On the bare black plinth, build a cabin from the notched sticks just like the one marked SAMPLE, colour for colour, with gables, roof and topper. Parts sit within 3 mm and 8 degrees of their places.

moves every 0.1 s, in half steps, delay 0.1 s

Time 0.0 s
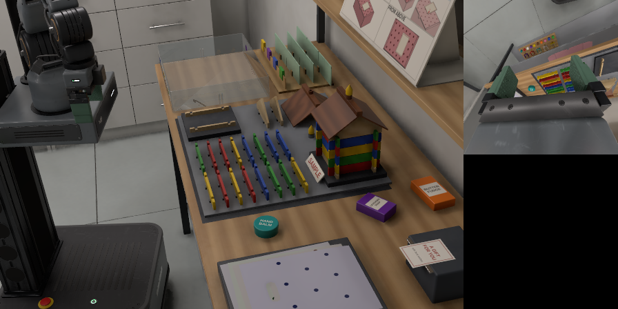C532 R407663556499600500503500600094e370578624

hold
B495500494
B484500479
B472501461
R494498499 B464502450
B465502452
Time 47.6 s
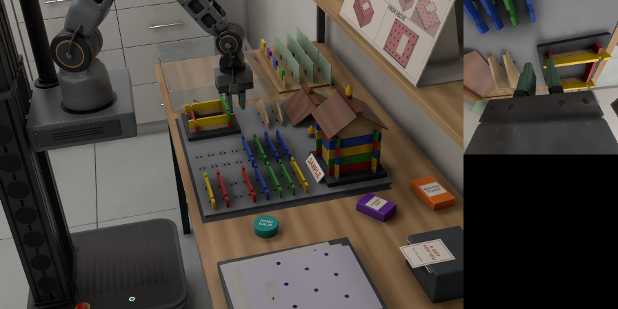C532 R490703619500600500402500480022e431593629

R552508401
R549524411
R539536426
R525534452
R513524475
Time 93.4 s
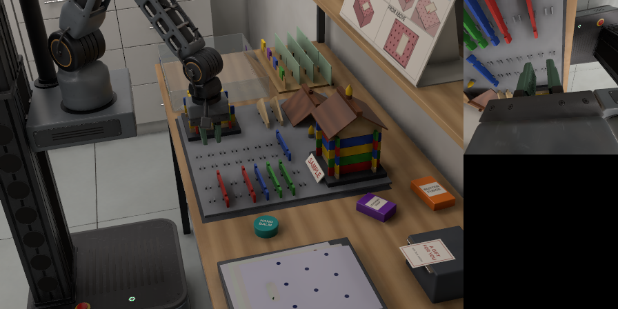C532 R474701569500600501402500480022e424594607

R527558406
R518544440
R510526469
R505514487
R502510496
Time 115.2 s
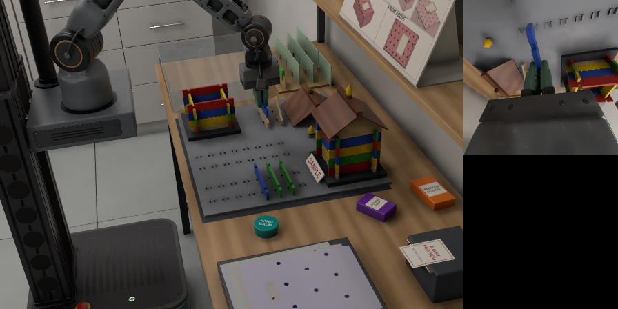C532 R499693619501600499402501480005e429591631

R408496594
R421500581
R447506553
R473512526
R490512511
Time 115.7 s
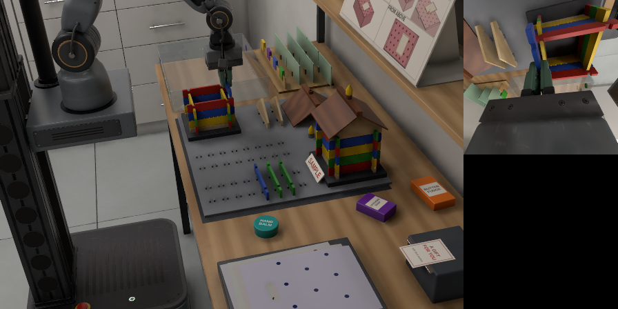C532 R479692639500600499402500480005e418584638

R498508504
R500504500
R500504500
hold
hold
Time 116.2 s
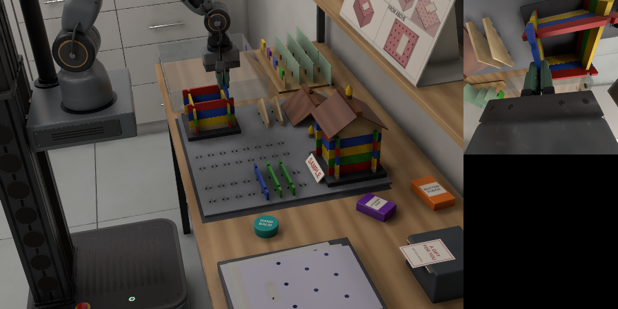C532 R479694640500600500402500480005e418584638

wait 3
R500502500
R501506498
R501508498
R500508500
R500508500
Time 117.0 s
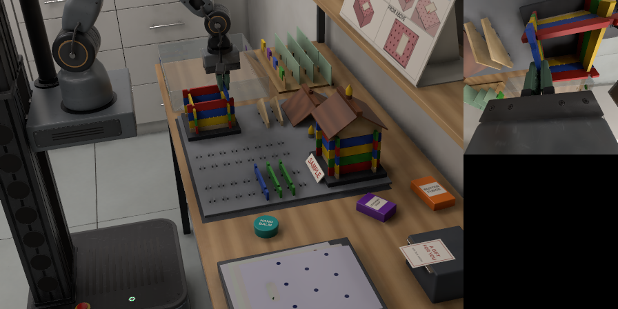C532 R479696640500600500402500480005e419585638

R500510500
R500510500
R500510500
R500508500
hold
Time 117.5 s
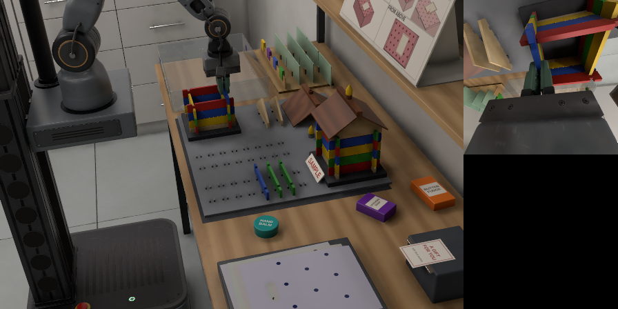C532 R479698640500600500402500479005e421586638

R500502500
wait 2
R500502500500502500517
hold
R500502500500500500500
hold
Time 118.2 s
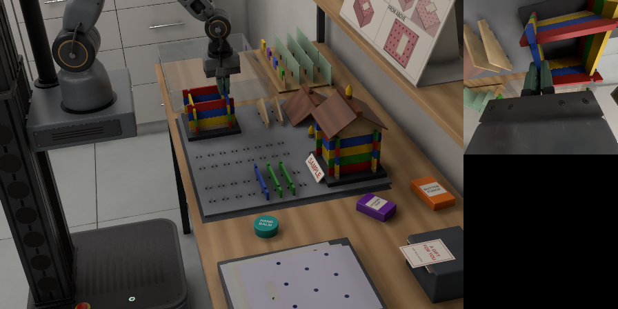C532 R479698640500600500402500480007e421586638

hold
hold
hold
hold
R500490500
R501478498
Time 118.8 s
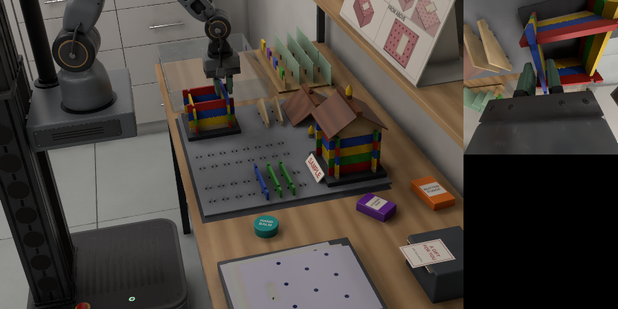C532 R479698640500600500402500480022e421586638

R505466487
R509460466
R518472435
R526488408
R532498388
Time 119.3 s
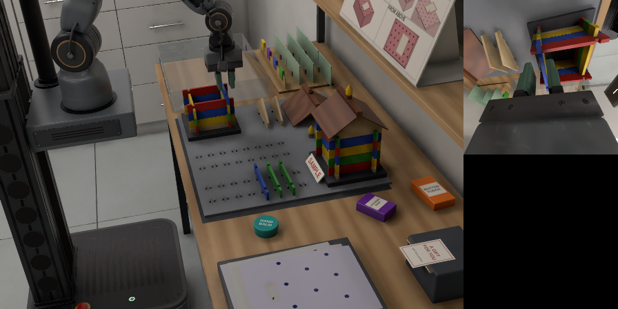C532 R482690627500600500402500480022e419585633

R535500378
R537502375
R537504375
R537514375
R535528374
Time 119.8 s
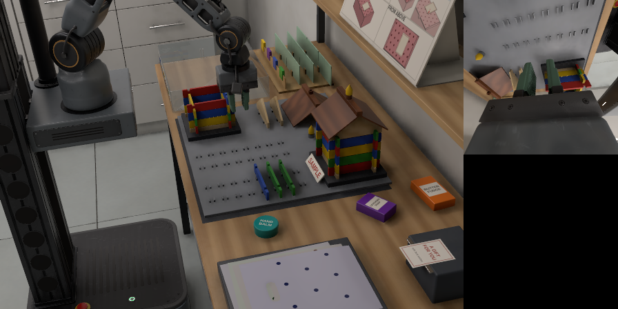C532 R492691594500600501402500480022e428592619

R536550372
R537568375
R534574389
R527566406
R516544440
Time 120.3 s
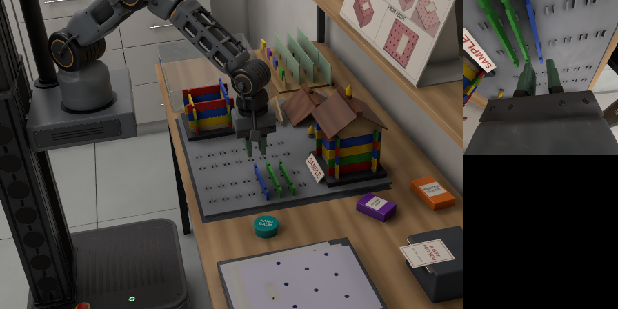C532 R500707563499600501402500480022e439612602

R510526469
R506514489
R502510496
hold
R500502500
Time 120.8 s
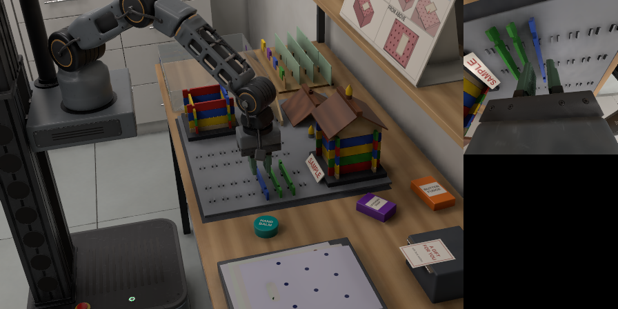C532 R501712559500600500402500480022e441617599

hold
R500502500
hold
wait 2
R501508503
R501518503500498500500
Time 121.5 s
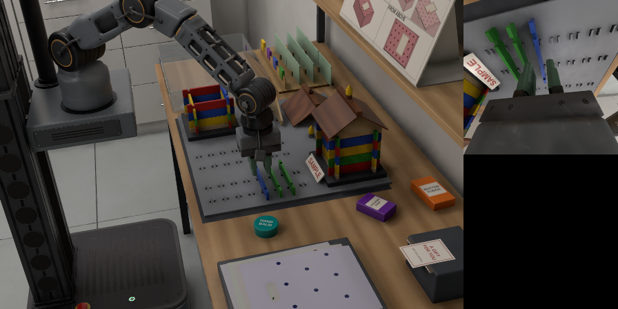C532 R501712559500600500402500480022e441617599

R501528503
R500534500
R500532500
R500526500500500500478
R500514500
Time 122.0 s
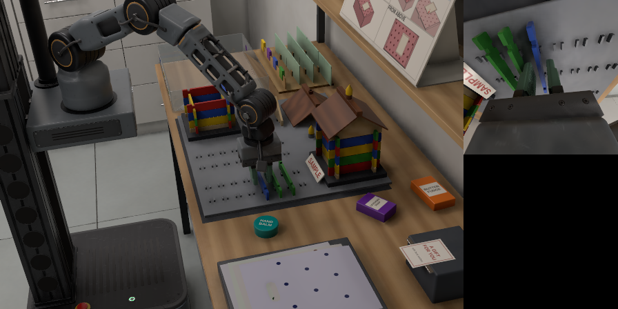C532 R501720559500600500402500479022e443621598

R501506498
R500502500
hold
hold
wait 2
R500494500
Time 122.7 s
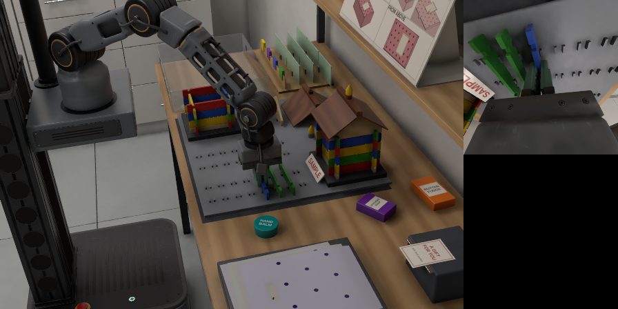C532 R501721559500600500402500479005e443622598

R500484500
R499458502
R495432509
R481410531
R467404555
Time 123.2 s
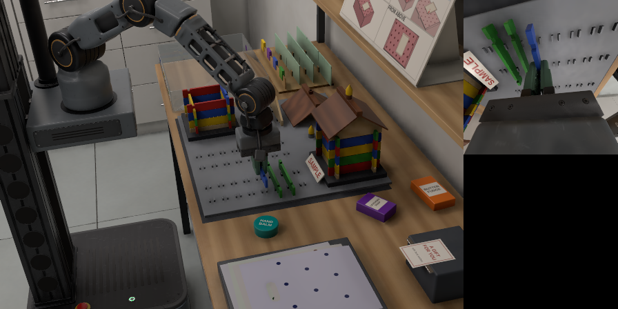C532 R500708562500600500402500479005e439612601

R451412580
R440432597
R435458606
R433482610
R433496610
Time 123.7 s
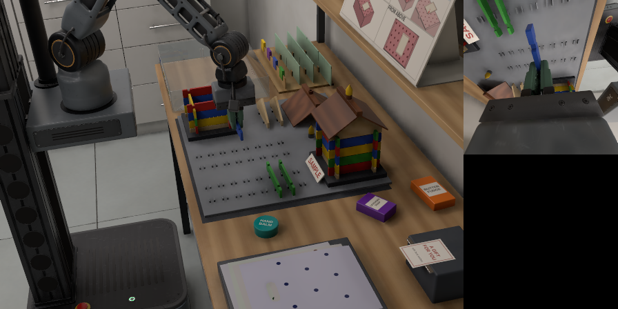C532 R484692587500600500402500479005e424590617

R431500609
R431500609
R433500610
R433502610
R434502608
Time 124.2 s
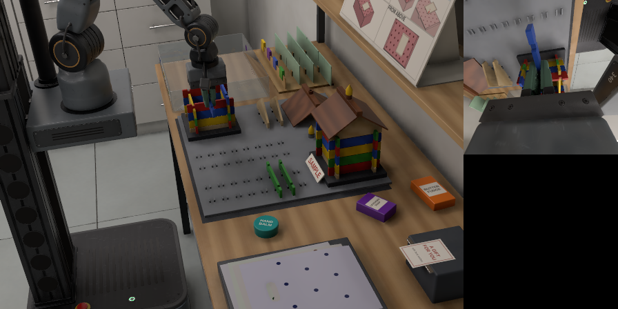C532 R467692616500600499402500479005e409581631

R440502597
R450502582
R467504555
R482508529
R493510512
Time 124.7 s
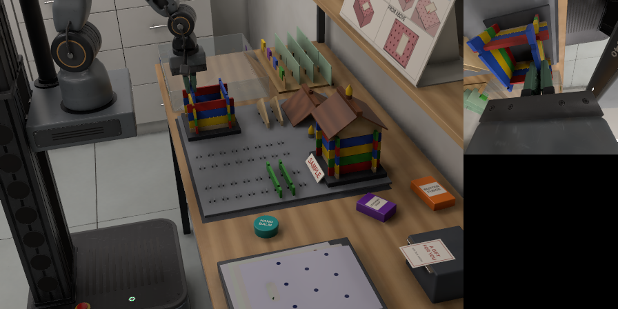C532 R456693634500600500402500479005e400578636

R498508504
R500504500
hold
hold
R500502500
hold
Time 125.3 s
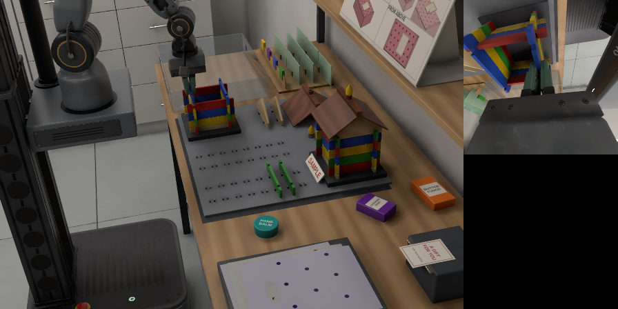C532 R456694635500600500402500479005e401579636

hold
hold
R500502500500502500500
R502504501
R502508501500502500500
R500508500
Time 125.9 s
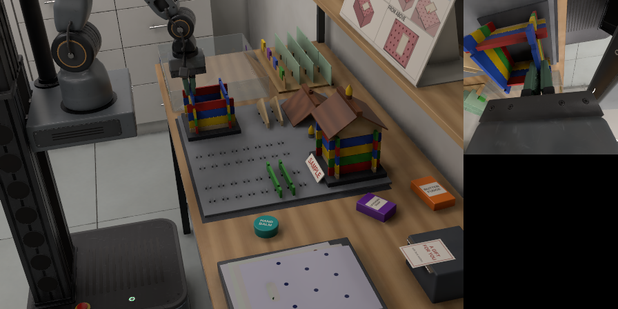C532 R456695635500600500402500480005e403579636

R500508500
R500508500
R500510500
R500510500
R500508500
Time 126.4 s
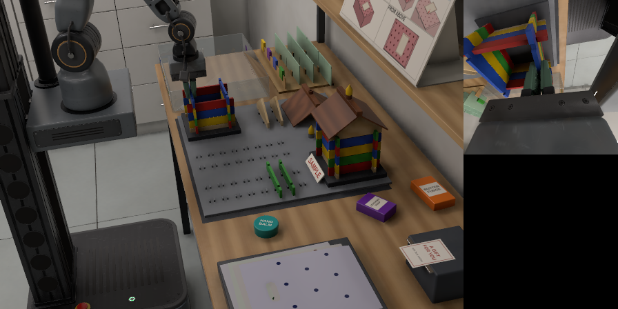C532 R456697635500600500402500480005e405579636

R500508500
R500508500
R500506500
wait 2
R500500500
hold
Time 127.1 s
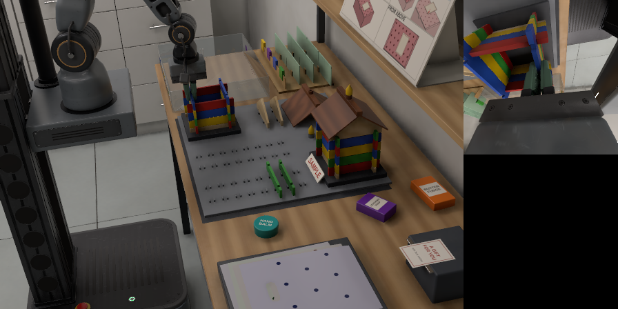C532 R456698635500600500402500480005e406580636

hold
hold
R500500500
hold
hold
hold
R500500500500500500517
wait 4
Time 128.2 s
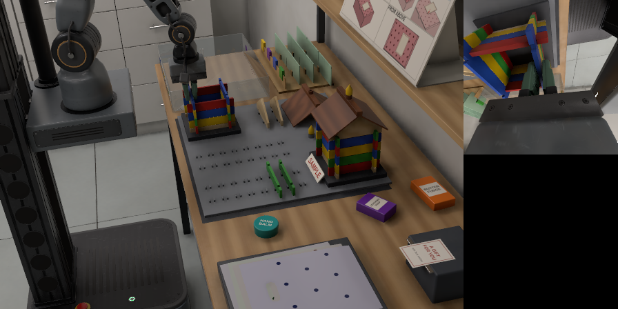C532 R456698635500600500402500480019e406580636

hold
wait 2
R500494500
R501484498
R504470493
R511460483
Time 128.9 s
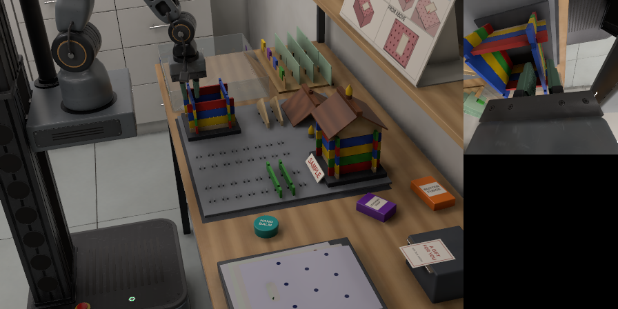C532 R456696635500600500402500480022e403579636

R529470461
R547486437
R563498415
R571500404
R575500397
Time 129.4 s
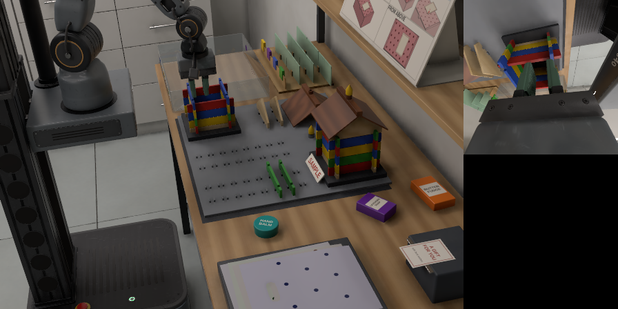C532 R467691619500600500402500480022e410581631

R575500397
R575500397
R574502399498498499500
R576512398
R575526400
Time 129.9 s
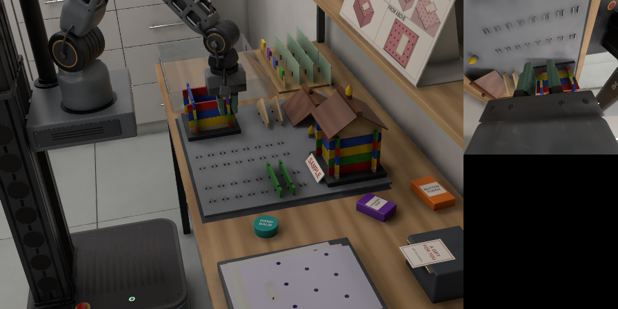C532 R487691592499600501402500480022e426592618

R576550398
R574568399
R565572410
R556566423
R538546450
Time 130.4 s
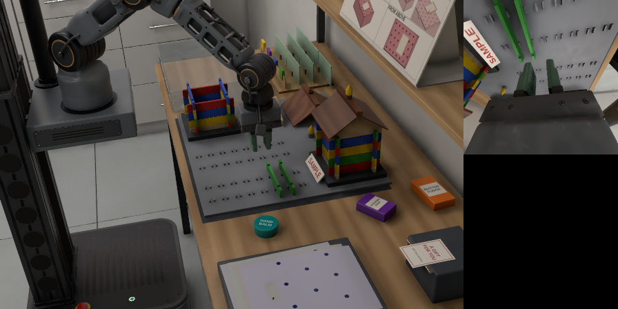C532 R505706566499600501402499480022e443616602

R520526474
R509512491
R504510497
hold
R499504502
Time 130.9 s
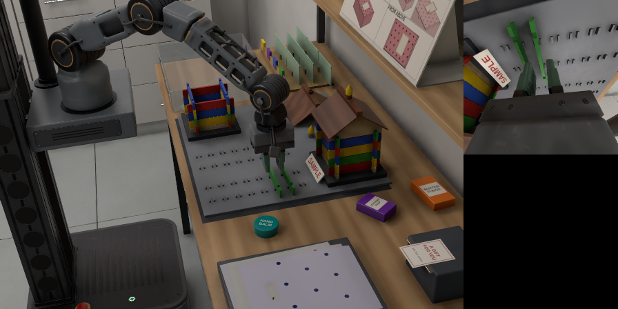C532 R509711560500600500402500480022e445622600

hold
hold
hold
R502508501
R502518501
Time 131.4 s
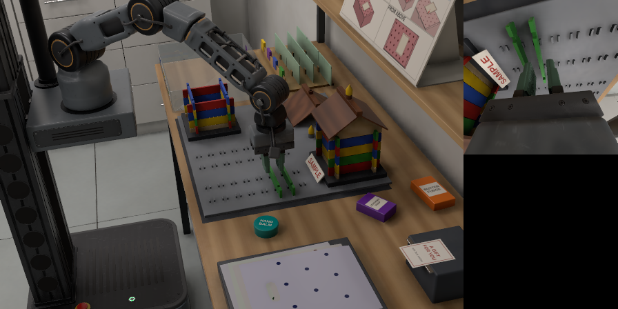C532 R509712561500600500402500480022e445622600

R500530500
R500534500
R500532500
R500526500500500500478
R500514500
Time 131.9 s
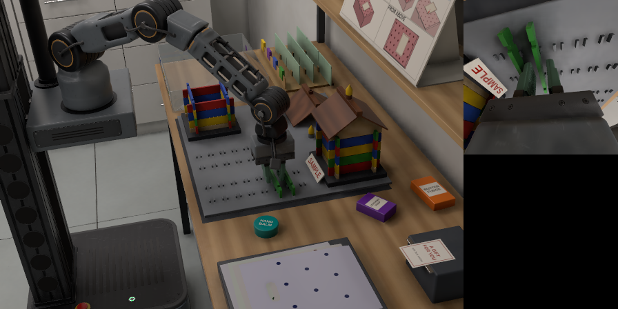C532 R509720561500600500402500480022e447627599

R500508500
hold
hold
hold
hold
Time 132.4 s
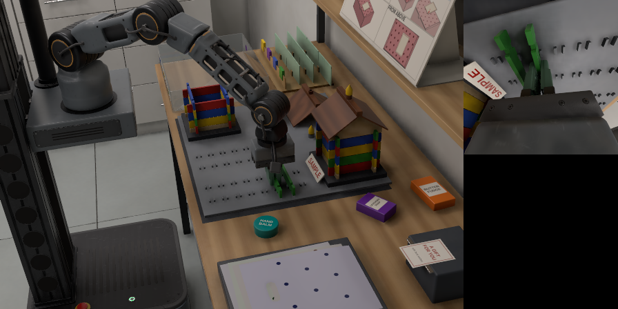C532 R509721561500600500402500480006e447627599

hold
R500492500
R499482502
R498458504
R494434511500504500500
R484410530500516500500
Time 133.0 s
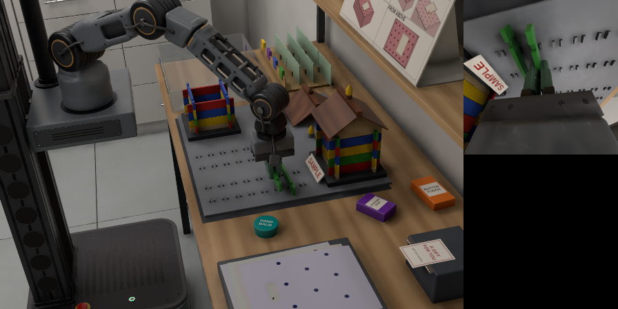C532 R508713562500600500402500481006e445621600

R471400555500528500500
R460404581502540501500
R450420598502550501500
R445446609502556501500
R441470611502556501500
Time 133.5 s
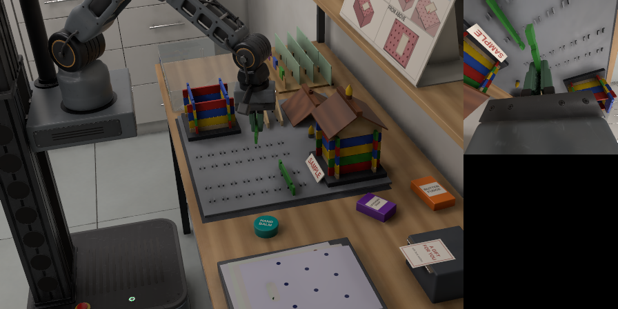C532 R498690583501600499402501519006e432597615

R442488610502556501500
R445498609502556501500
R445502609502556501500
R444502611502558501500
R444500611504558502500
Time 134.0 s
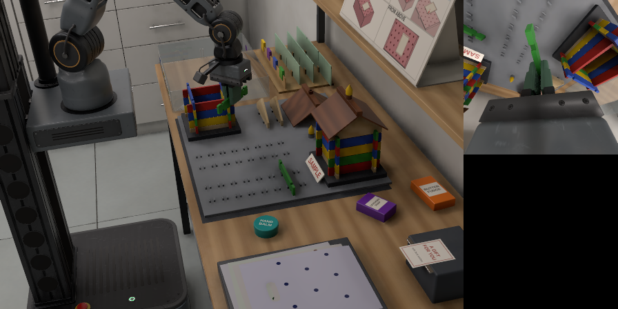C532 R483689613501600499425501566006e419585629

R444502611504556502500
R442502610502556501500
R444502606502556501500
R450500598502550501500
R458502584502542501500
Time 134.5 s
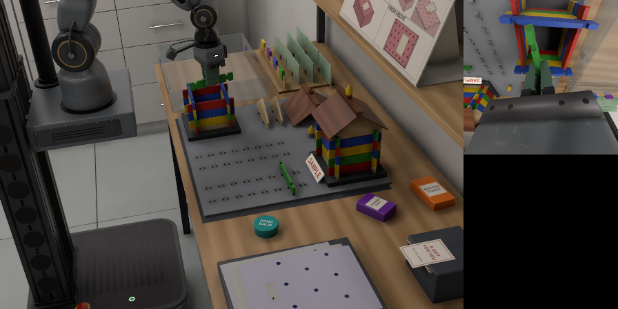C532 R469689641500600499465501594006e407580638

R471504555502528501500
R485506528502516501500
R496508512
R498508504
R500506500
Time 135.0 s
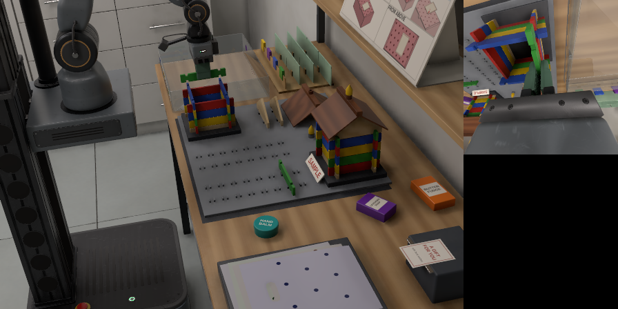C532 R465690649500600500479500598006e406580640

hold
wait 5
R500502500
R500508500500502500500
R501510498
R501510498500502500500
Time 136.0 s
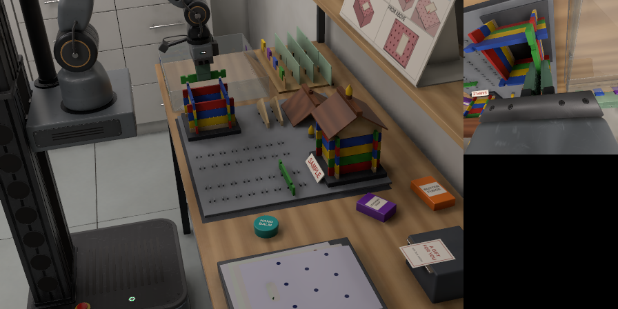C532 R465692649500600500480500598006e407580640

R500510500
R500512500
R500510500
R500510500
R500508500
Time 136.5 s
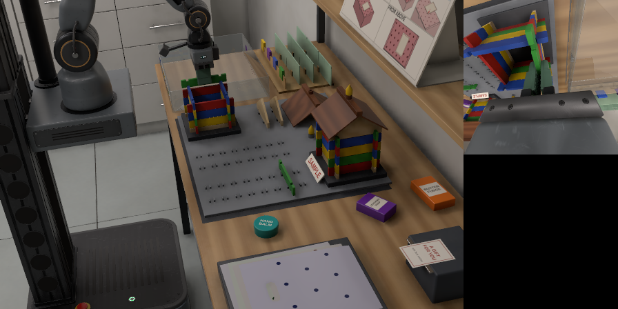C532 R465695649500600500481500598006e410581641

R500506500
R500504500
hold
hold
R500500500500500500517
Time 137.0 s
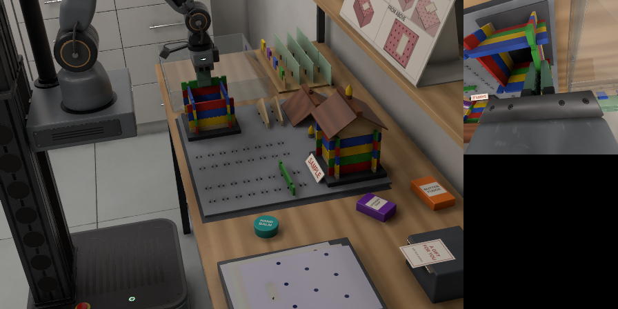C532 R465696649500600500481500598006e410581641

hold
hold
hold
hold
hold
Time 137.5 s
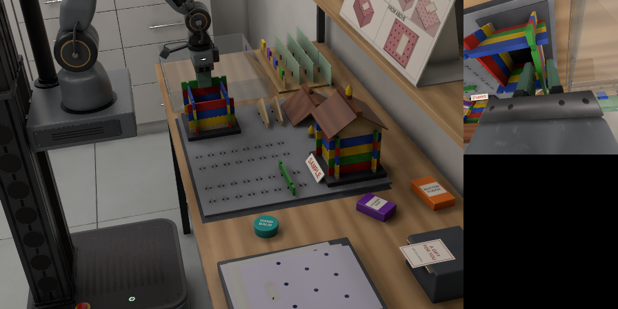C532 R465696649500600500481500598023e410581641

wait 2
R500490500
R500480500
R504466497500498500500
R507458490500494500500
R519468469500484500500
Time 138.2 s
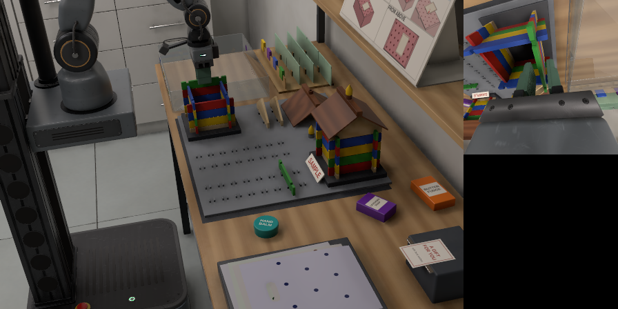C532 R466690648500600500479500598023e406580640

R531486446500472500500
R548498421500460500500
R559500405500450500500
R564500396498444499500
R566500392498444499500
